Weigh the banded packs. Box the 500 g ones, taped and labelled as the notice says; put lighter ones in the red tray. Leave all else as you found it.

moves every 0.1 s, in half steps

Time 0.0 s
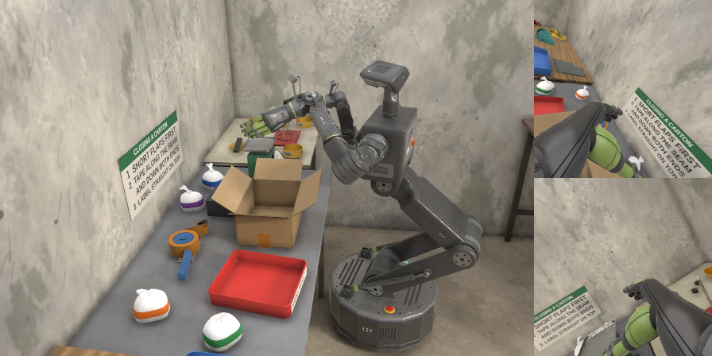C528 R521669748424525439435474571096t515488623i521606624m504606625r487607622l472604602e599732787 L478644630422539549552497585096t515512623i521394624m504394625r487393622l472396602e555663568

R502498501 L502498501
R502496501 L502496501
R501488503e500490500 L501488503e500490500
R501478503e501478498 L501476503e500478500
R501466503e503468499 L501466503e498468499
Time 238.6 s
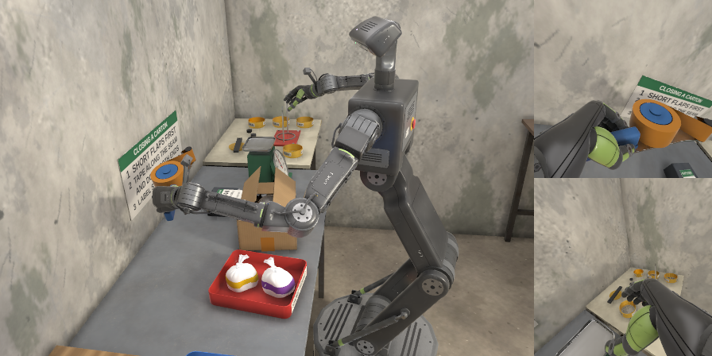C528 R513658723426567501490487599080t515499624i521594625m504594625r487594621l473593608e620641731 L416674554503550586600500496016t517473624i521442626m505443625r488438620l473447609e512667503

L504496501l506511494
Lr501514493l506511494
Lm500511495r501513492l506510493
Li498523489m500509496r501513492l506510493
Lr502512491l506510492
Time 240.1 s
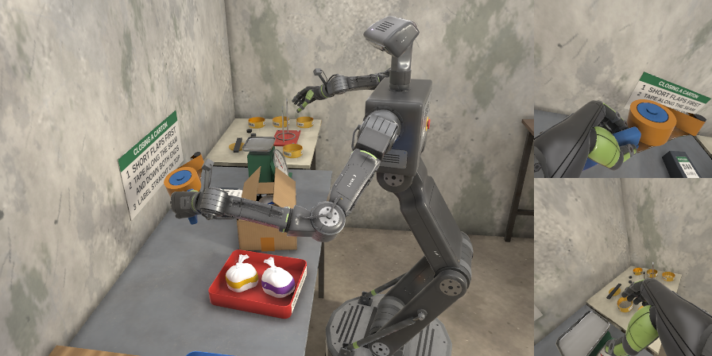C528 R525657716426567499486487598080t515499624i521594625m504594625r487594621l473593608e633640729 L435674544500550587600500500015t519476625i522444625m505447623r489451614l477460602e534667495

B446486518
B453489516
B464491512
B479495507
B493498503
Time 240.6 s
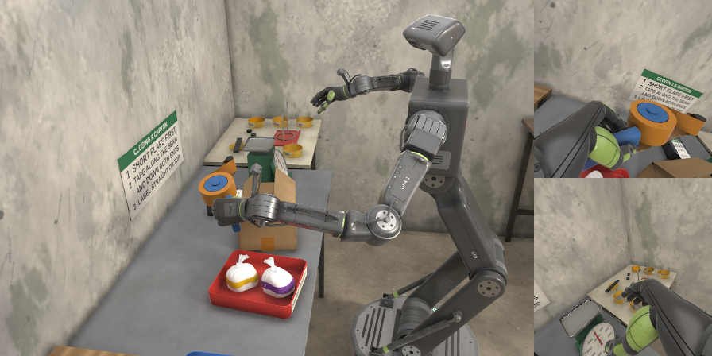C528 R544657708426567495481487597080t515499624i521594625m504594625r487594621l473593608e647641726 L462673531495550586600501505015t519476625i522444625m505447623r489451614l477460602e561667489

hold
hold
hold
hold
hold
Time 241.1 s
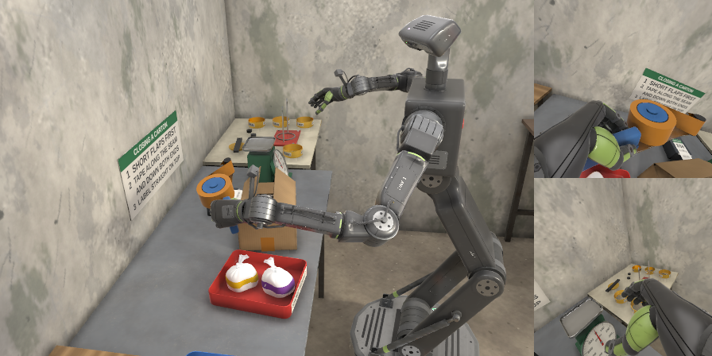C528 R541658709426567495481487597080t515499624i521594625m504594625r487594621l473593608e647641726 L460674531496550586600500505015t519476625i522444625m505447623r489451614l477460602e561667489

hold
hold
hold
hold
Rt501501500i500501500
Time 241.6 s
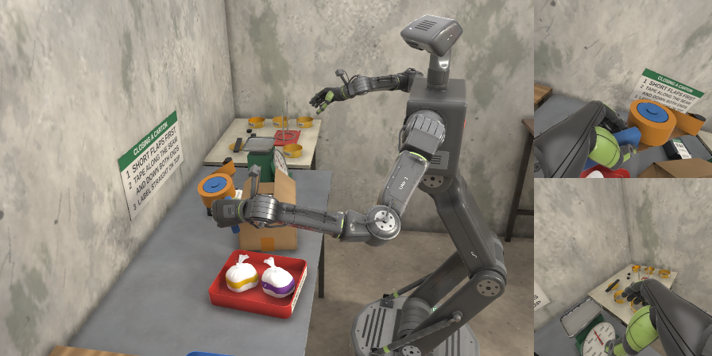C528 R542658709426567495481487597080t515499624i521594625m504594625r487594621l473593608e647641726 L460674531495550586600500505015t519476625i522444625m505447623r489451614l477460602e561667489

Rt523514502i501510498m500506500r500502500l499503499
Rt550540492i503525491m500525498r499511498l498504498
Rt556566474i504537482m500539492r497531492l494513494
Rt530579456i504534479m500544483r496540484l490524483
Rt494568458m500534480r497531484l490524482
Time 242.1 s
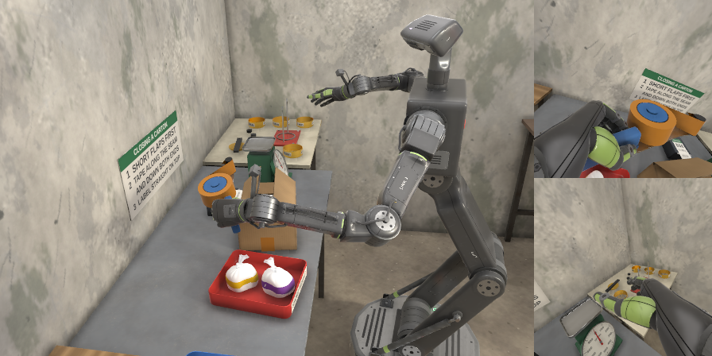C528 R542658708426567495481487597056t577561602i525631609m504633618r485624614l468605602e647641726 L461674531495550586600500505015t519476625i522444625m505447623r489451614l477460602e561667489

Ri502509492r498520485l492518483
Rt488516489i501505494m501509492r499510490l496509490
Rt491506498i501504495
R497500497r499503497l499504496
R473504483t495502499r499503497l499503497
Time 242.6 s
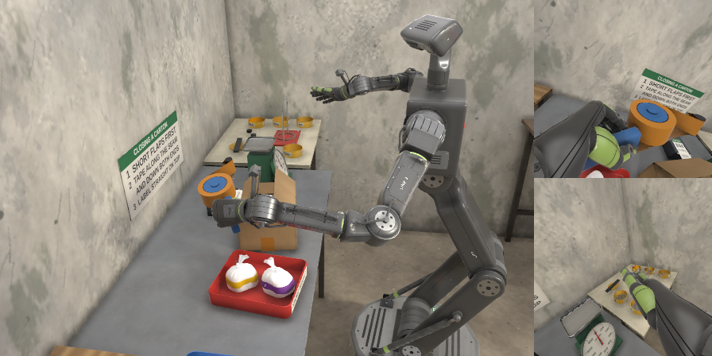C528 R541658708426567495481487597030t557603576i527642598m505654602r483643600l461621588e647641726 L461674531495550586600500505015t519476625i522444625m505447623r489451614l477460602e561667489

R445508471i500501499r499503496
R423506461t500501499r500502498l500502497
R415498453502496499500l500501498
R423490434507490496500e395520475
R441488418512482495500e406506471
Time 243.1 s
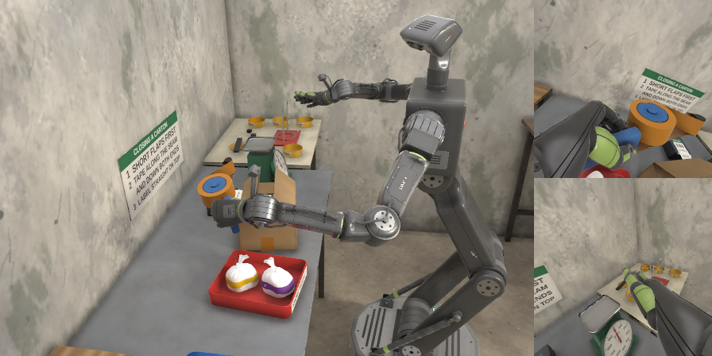C528 R522659696428569493477485596030t556604574i527643597m505654602r482646596l461622587e621650722 L460674531495550586600500505015t519476625i522444625m505447623r489451614l477460602e561667489

R456486407514476493500r500499501l499502498e419504470
R470486402514474491500r500499501e423498467
R478486400515472489500r500499501e428488466
R484488402515470487500l500501498
R489490407517470490500
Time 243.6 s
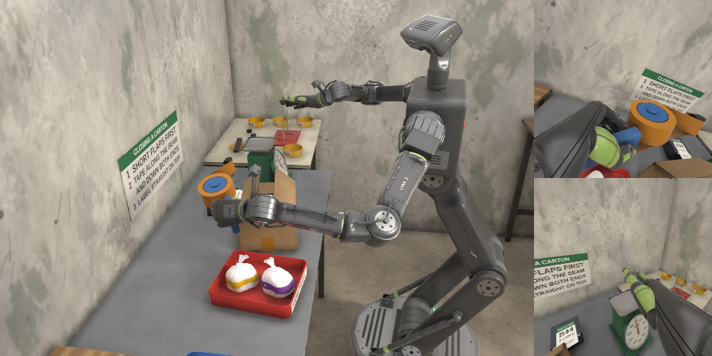C528 R513656669437577487453476585030t556604574i527643597m505654602r482645597l460623585e601649713 L461674531495550586600500505015t519476625i522444625m505447623r489451614l477460602e561667489

R493492416517470490500l500499500
R493494424517470488500
R491496432515470489500e461480472
R489498436515470489500e466478478
R488500440517470490500
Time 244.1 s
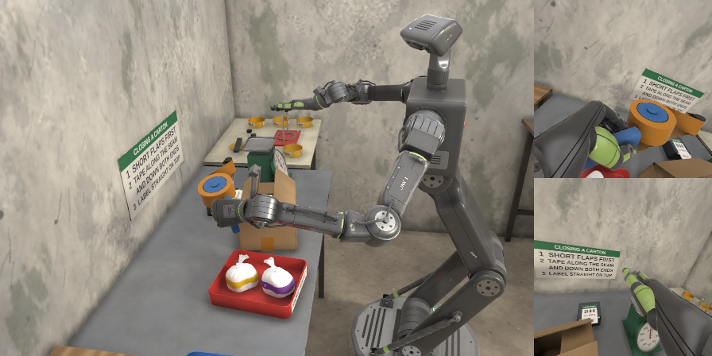C528 R511655648450585484429470563030t556604574i527643597m505654602r482645597l460622585e589645706 L461674531495550586600500505015t519476625i522444625m505447623r489451614l477460602e561667489

R485502441517470488500
R483504441515470489500
R483506441515470489500
R483510441517470490500e467482465
R483512441517470490500e468480464
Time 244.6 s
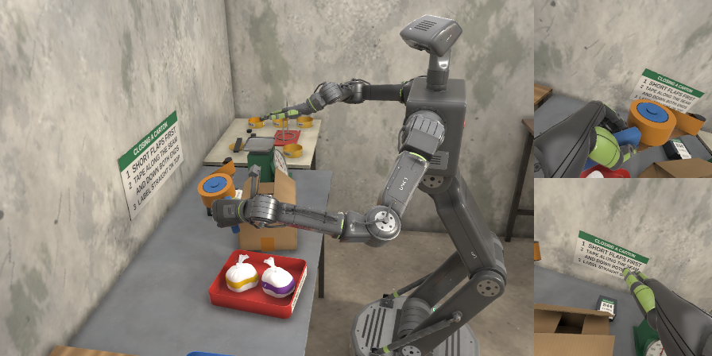C528 R506658632464592486411471535030t556604574i527643597m505654602r482645597l460622585e580640697 L461674531495550586600500505015t519476625i522444625m505447623r489451614l477460602e561667489

R483516442517470490500
R482522444517470490500
R484532445517470490500
R484542447517472490500
R483552451515474489500 L507492506501500502500
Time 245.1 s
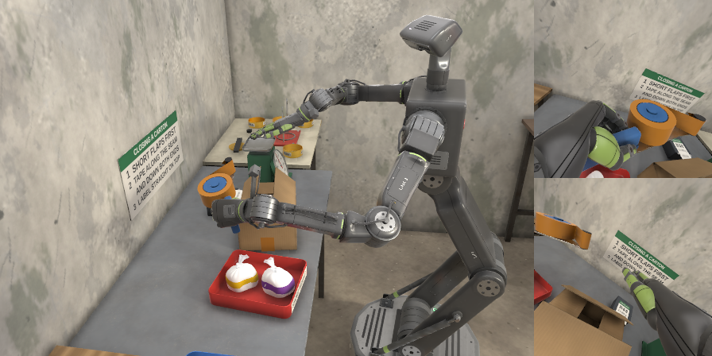C528 R501666616477597494403478505030t556604574i527643597m505654602r482645597l460622585e573639686 L461674531495550586600500505015t519476625i522444625m505447623r489451614l477460602e561667489

R483570457513478491500 L515480524497504505500
R486580464507482496500e486530462 L523470542491508512500
R492580473504492499500e493534470 L524464553485512519500
R497574485e497536477 L524462553482514523500
R501566494500500502500 L520464552482516524500
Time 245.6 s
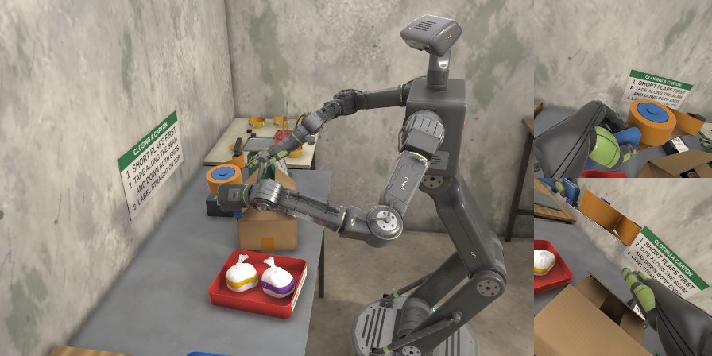C528 R497685607483599499402483491030t556604574i527643597m505654602r482645597l460622585e570646678 L464669540496558582599510498015t519476625i522444625m505447623r489452614l477460602e562666487

R502556499 L519468550481518526500
R504548501 L518470547479518526500
R506546501 L518472545479516526500
R514544501 L518470543481516526500
R523540499 L518472545482518524500
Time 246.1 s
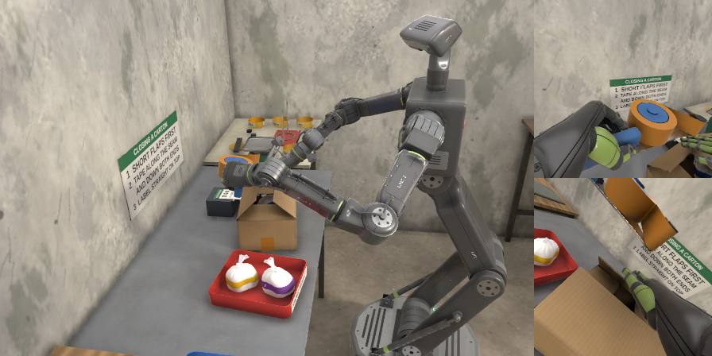C528 R498701607483598499402483491030t556604574i527643597m505654602r482645597l460622585e572655677 L469662553492573568592532476016t519476625i522444625m505447623r489452614l477460602e559664488

R531536499499500504500e511520507 L518472543482518524500
R533534500499500506500 L518474543482518524500
R525540500500500508500 L517474541482518524500
R510544500499500512500 L516474543482518524500
R498546501499500514500m500497503 L517476541482518524500
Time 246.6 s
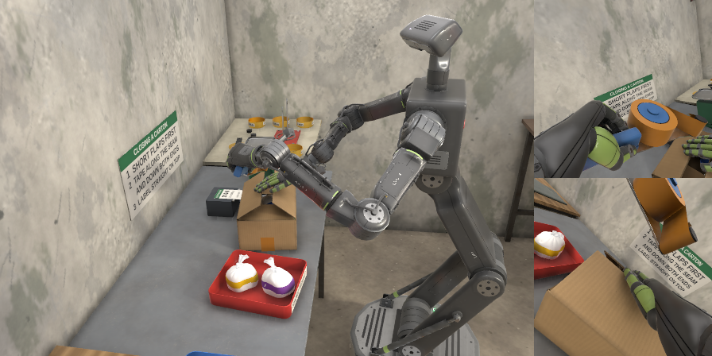C528 R502711606475597498403475492029t555605573i527644596m505654602r482645597l460622585e576662678 L472656564485582555577545454016t519476625i522445625m505447623r489452613l477460602e555663491

R491552502499498514500m499497502 L517478541482518524500
R489550502499498514500t500499502m499500499l500501500 L515476541482518524500
R491552502499500514500t500499502i500499501l500501500e514534485 L515476541482520524500
R496552501499500514500i500498502m500501499l501499501 L517478541482520523500
R500548502500500510500l500500501 L517478539482518523500
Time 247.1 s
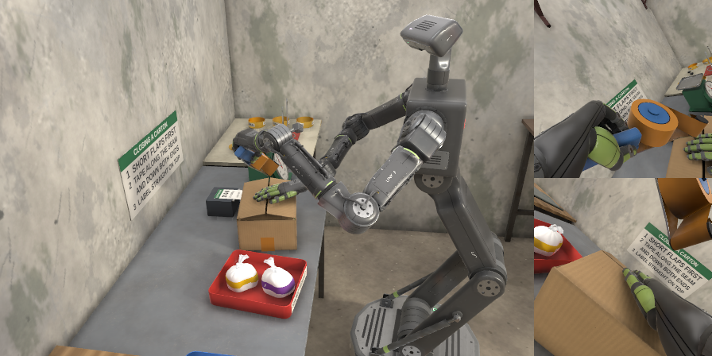C528 R499723606461592496408461492030t555604574i527644595m504654601r482646596l460624584e580672676 L475651575474587542555549433016t519477625i522445625m505447623r489452613l477460602e549661496

R503540503501500504500 L515478541482518524500
R503530503t502498502i500498503r500499501l500499501 L517478543484520525500
R503522503 L517478543482520523500
Ri500496504l500499501 L515478543482520523500
R505518503502500492500i500497503m501497504r500497504 L515480543482520523500
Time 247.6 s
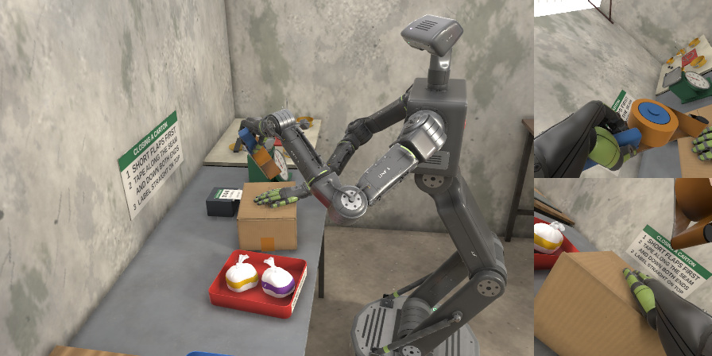C528 R498727606456590495410456492031t555605574i527645595m504656599r482647595l460624584e583676674 L479646585461587532531545416016t519477625i522445625m505447623r489452613l477460602e542658503

Ri500496504r500496504l500499502 L516480545482520523500
Rt503497502i500496505m501496505 L518478545482520523500
L518478547482520524500
Ri500495506m501495505r500496505l501497503 L517480551482522524500
Rt502498501m501495506l501496504 L516480553482522523500
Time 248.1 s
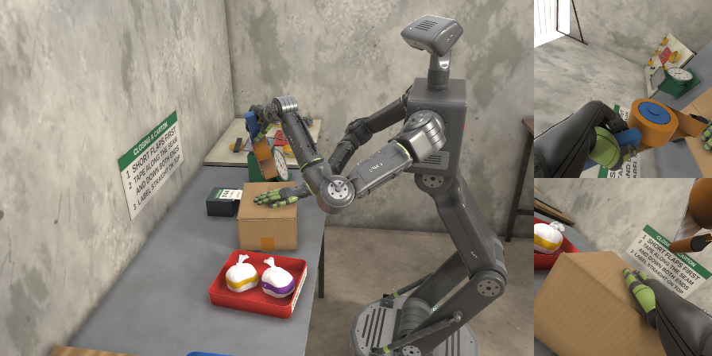C528 R498727606456590495410456492031t555604575i527645595m504655600r482646595l460623585e583676674 L482642598448582525504532405016t519477625i522445625m505447623r489452613l477460602e535655512

Rt504498501l501497503 L518482556483522521500
Rt505497501i500495506m500495506r500495505l500499501 L519482560483520521500
Rt506497501 L518482570482520523500
Rr500495505 L518484580485520521500
Rt506497501i499496505m500495506 L519488595490514514500
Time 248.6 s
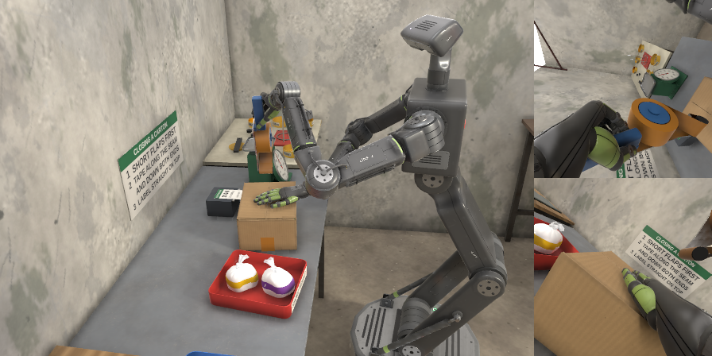C528 R498727606456590495411456492031t557603575i527644596m505654601r483645596l460623585e583676674 L486638616437574523481514403016t519477625i522445625m505447623r489452613l477460602e529649526

Ri499495505m500494506r500495506 L519490603497506505500
Rt505498501 L519494609500502502500
Ri499494506m500495506 L515500608
Rt501500501i499495505m500494506 L514512606
Rt497501501 L512526597
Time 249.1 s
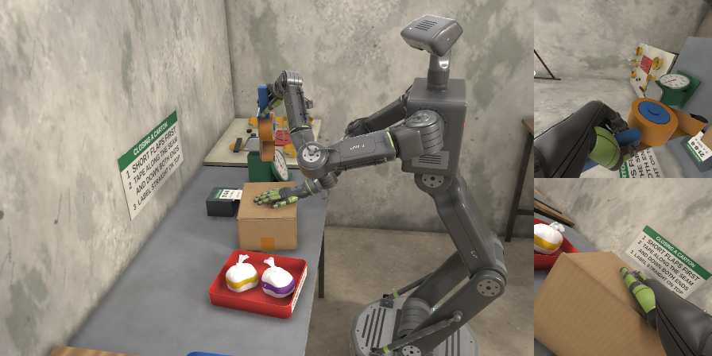C528 R498727606456590495411456492032t560602574i527644596m504654601r482645597l460623585e583676674 L490639644435573523477510403016t519477625i522446625m505447623r489452613l477460602e525646549

L508548580
Rm501494507 L503566558
Rm501493507r501494506 L502572535
Rt497500501l500499500 L502568517
Rt497501501i500494506 L501556504
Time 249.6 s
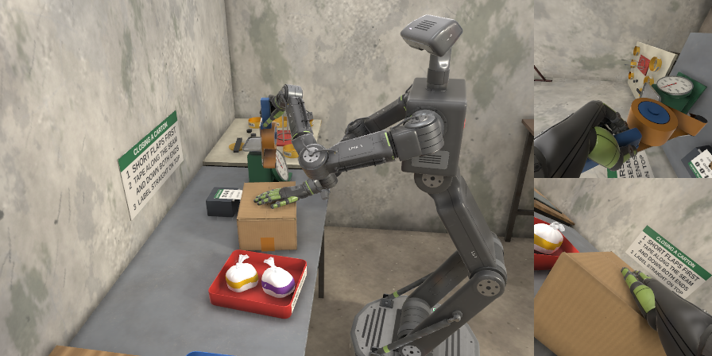C528 R498727606456590495411456492031t558603574i526644596m504654601r482645597l460623585e582676674 L491656659435573523477511403016t519477625i522446625m505448623r489452613l477461601e528654558

Rt495501501m501493508 L502540500
Rm501494507r501494507l500499501 L502518499
Ri501494507m501492509 L502504499
Rm501493508
Rt498500501
Ri500494506m501493508
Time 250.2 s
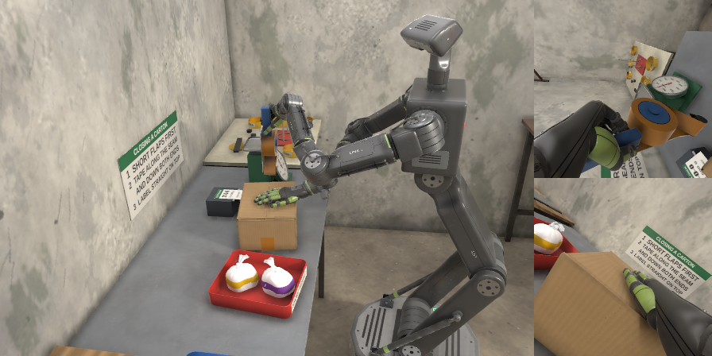C528 R498727606456589495411455492029t553604575i527643597m504654602r482645598l460622585e582676674 L491662659435572523477511403016t519477625i522446625m505448623r489452613l477461601e529657557

hold
Rt498501501m502494507 L500496498500500500500
Rm502494506l500500501
Rt499500501 L500496498
Rt500500501l500499502
Rt501499500m501493507r501494506l500501500
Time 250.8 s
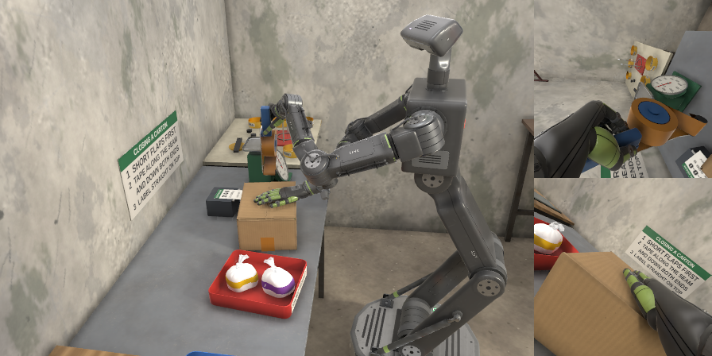C528 R498727606456589495411455492029t554605575i527643597m504654602r482645597l460622586e582676674 L491662659435573523477511403016t519477625i522446625m505448623r489452613l477461601e529657557

hold
Rt497501501i500495506 Le503506507
Rt494502501m501492508 Le509518513
Rt500500501l500500499 Le516528520
hold
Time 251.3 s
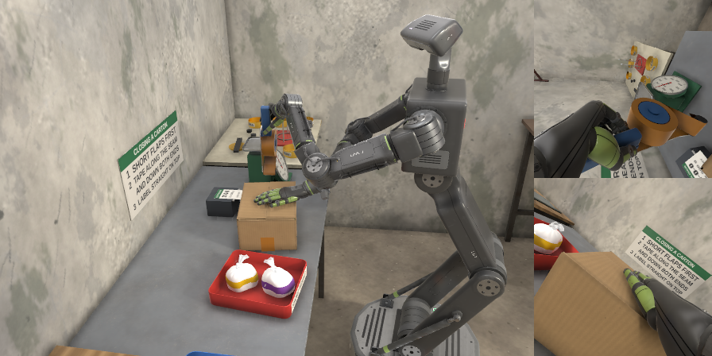C528 R498727606456589495411455492028t553605574i527644597m505653602r483645597l460623585e583676674 L491662659435573523477511403016t519477625i522446625m505448623r489452613l477461601e531661560

Ri500495505l500499500 L502498500
Rt502498501l500500501
L502496499
Rt503498501
Rt502499501l500500499
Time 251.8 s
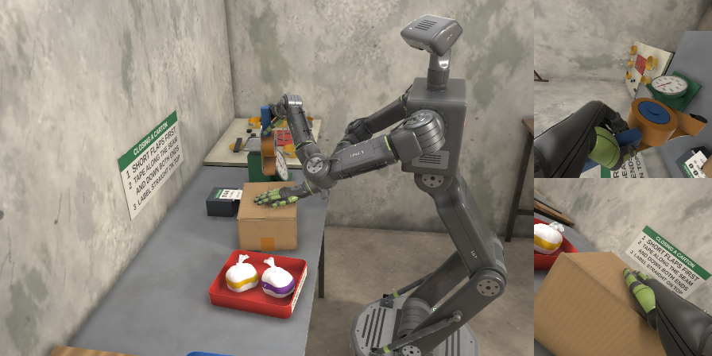C528 R498727606456589495411455492029t554604574i527643597m505653602r483645597l460623585e583676674 L490662659435573523477511403016t519477625i522446625m505448623r489452613l477461601e532661560

R508526502503500488500t501499501l500501498 L502504499500498500500
R509536504504500484500t502499500r500494506l500501499 L501522496500496500500
R511542505504500482500t503499500r500494506l500501499 L501536494500494498500
R509540504504500482500t502499501 L498540491500494498500
R509540504t503498501i499493507m500491510r500493508l500500499 L497540493500494500500
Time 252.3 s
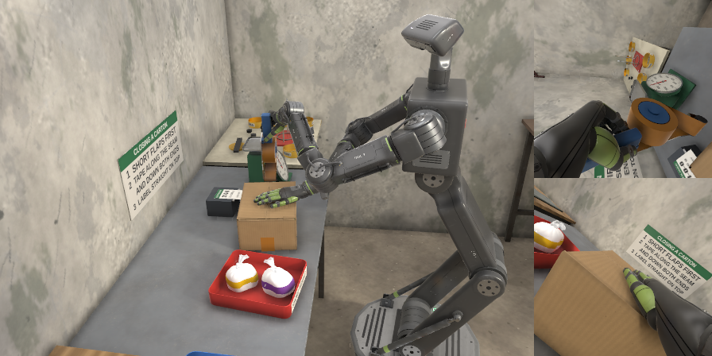C528 R498727606457590496410457491030t555605573i527645595m504655599r482646595l460624584e582676674 L491670658435573520482510402016t519477625i522446625m505448623r489452613l477461601e533665559

Rt503498502i499493508 L497542493498492500500
Ri500492509m501490511r500492509 L499540494499492498500
Rt504497502m500489512r500491509l500499500 L499538494500494498500
Rr500491509l500500499 L498532491496496499500
Ri499491509m501489512r500491509l500500499 L498518483484496500500
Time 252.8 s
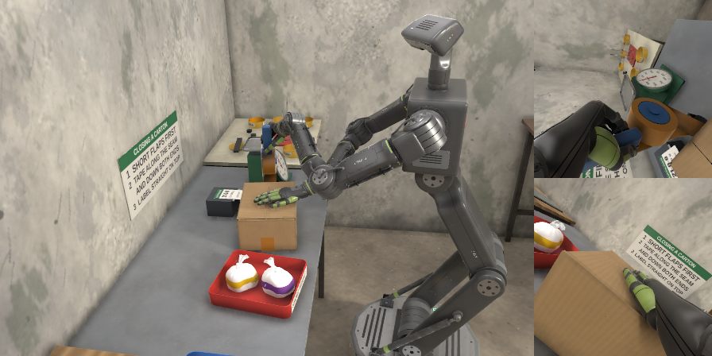C528 R498727607456590496411456491030t555604574i527645595m504655600r482646596l460623585e582676674 L490680656434574515487508401016t519477625i522446625m505448623r489452613l477461601e536670558

Rr500491509l499500498 L499504479473498502500
Rt502498502i499491509m500489511l499501497 L499498477471500501500
Rt502498502m500490510r500491509l499501496 L499500479475500500500
Rr500491510l499502496 L499500485l504503496
Ri499491509m500488512l499502495 L498500489492498500500t492463485r500507495l504503496
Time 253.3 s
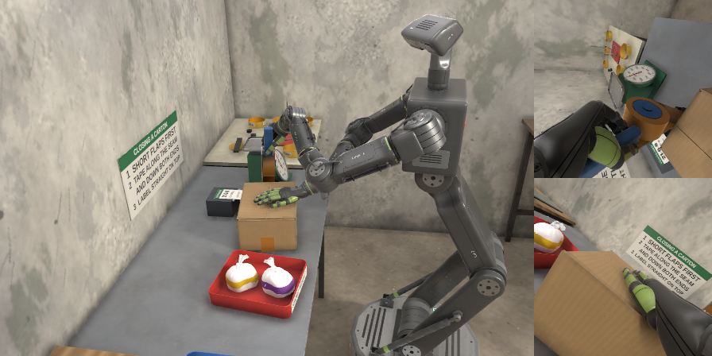C528 R498727607456590495411456491030t555604574i527644596m504655600r482646596l459624582e582676674 L490681653434575501487489401015t522476625i522443625m505447623r489456610l478466597e534666560

Rt503498502i499491510l500500501 L496500489i497523489r501507494l503504496
Lt491464486
Rm500487512r500491509 Lm500506497r501507494l504504496
Rt504497502m500487513r500490510l501498502 L494496490494500499500t490464486
Rr500491509 L486488489491504496500
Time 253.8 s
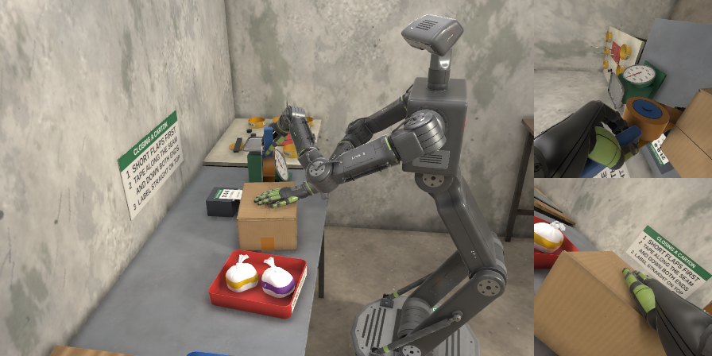C528 R498727606456590496411456491030t555604574i527644596m504654601r482645597l460623585e582676674 L490681652434576501486489402016t523476625i523443625m505447622r489457609l479467597e533665560

Rr500490510 L484480490491506494500
Rt503498502m500487513l500499501 L488476489493504496500
Rt502498502i499491509m500486513 L495476488492502498500
Rt503498502l500500501 L496476489494500499500
L498476491
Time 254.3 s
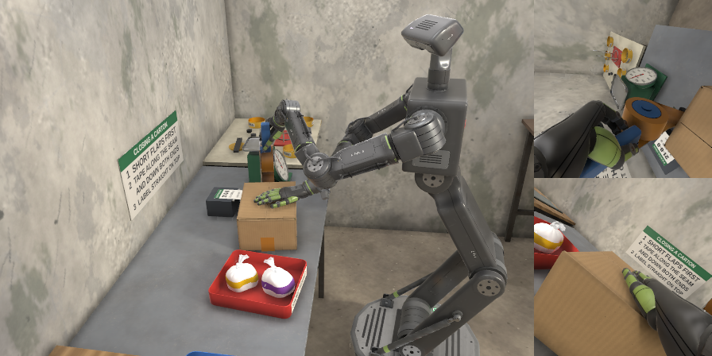C528 R498727606456590496411456491030t556604575i526644596m504654601r482645597l460623585e582676674 L488675652437578503482489402015t523476624i523443625m505448622r489458609l479468596e532661560

Rt503498501i500491509 L498476489
Rm501486513r501490510 L498476489
Ri500490509 L498476489
L498476489494500501500
Rt502498501 L498474489496500501500
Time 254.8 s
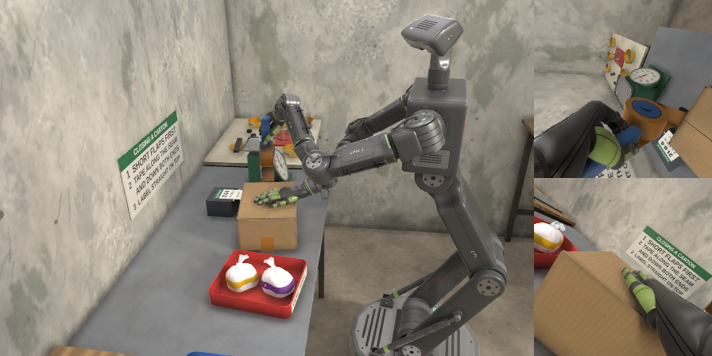C528 R498727607456590496411456491030t556604574i527643596m505654601r483645597l460623585e582676674 L489669651437577504482490402015t523476624i523443625m505448622r489458609l479468596e531659561

Ri499490510l500499500 L498478489
Rt501499502i499491510m500486514
Rt500499502l500500499
Rt501499502i499490510l500499500
Rl500501500
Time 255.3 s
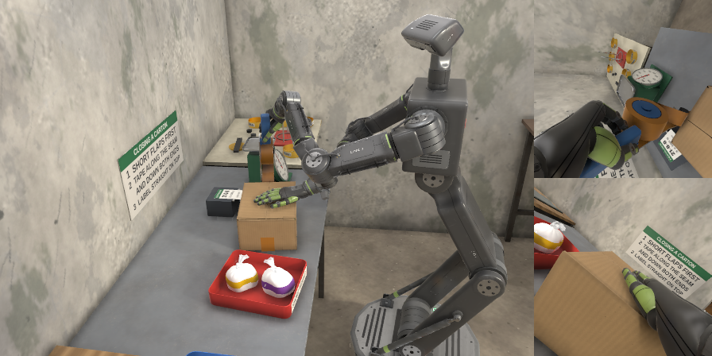C528 R498727606456590496411456491030t556604575i526644597m504654602r482645597l460622585e582676674 L489667651436577504482490402015t523476624i523443625m505448622r489458609l479468596e530658561

Rl500500501
Ri500490510m501486514 L496498493
Rt501498501 L497494493
Rm502486513l500500499 L498492491
Rt501499501m502485514l500500499 L498492491
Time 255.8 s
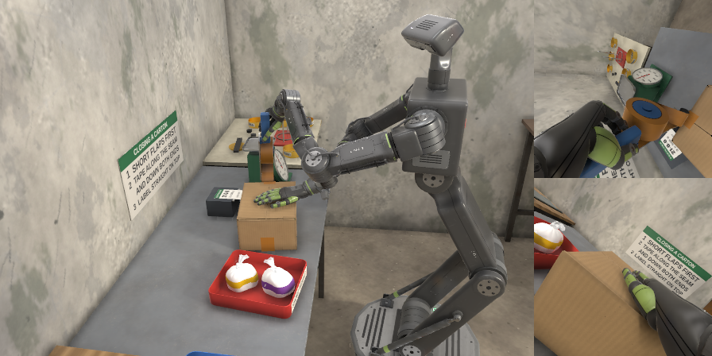C528 R498727607456590496411455491030t555603574i527644597m504654602r482645597l460623585e582676674 L488665650436577503482489402015t523476625i522443625m505448622r489458609l479468596e530657561

Rt501499501m501485513 L497492493
Rt499500502l500500501
Rt500499501r501489510l500500501
Rt500499501
Rm502485514
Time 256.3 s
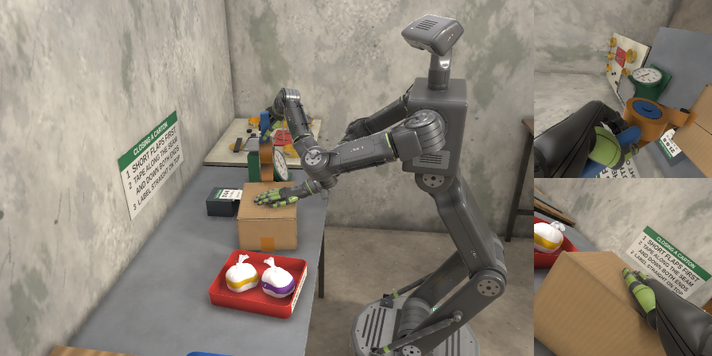C528 R498727606456590496411455491030t555604574i527644597m504653601r482645597l460623585e582676674 L488665650436577503482489402015t523476625i523444625m505448622r489458609l479468596e530656561

Rt499500501
Rt502499501 L500500492
Ri500489510 L499500487
Rt499500501r501489511 L499500485
hold
